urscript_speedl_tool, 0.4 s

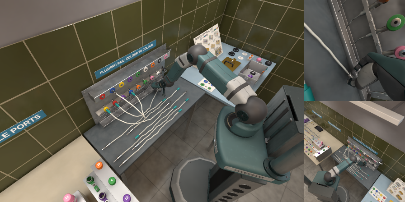R 55 959 955, 19 92 35, -88 1 47, 8, tips 15 31 125, 15 64 126, 7 44 74. Base. Camera 983, 1 75 66, 100 -1 0

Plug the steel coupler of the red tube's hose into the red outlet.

speedl(in_tool([0.023, 0.002, 0.012, 0.00, 0.02, -0.02]), a=5)
rq_move(236)
set_thumb([0.000, 0.000, 0.000])
set_index([0.001, -0.006, -0.001])
set_middle([0.000, 0.000, 0.000])
set_base([0.000, 0.000, 0.000])
